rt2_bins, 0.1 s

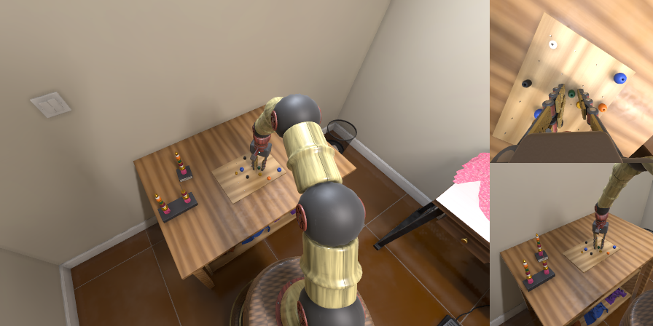R 682 -15 31, 0 0 -100, -57 -82 0, 27. Base. Camera 52 178 977, 57 -11 -81, -18 -98 0

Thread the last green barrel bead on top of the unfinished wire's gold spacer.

0 128 128 128 128 128 128 238 128 128 128
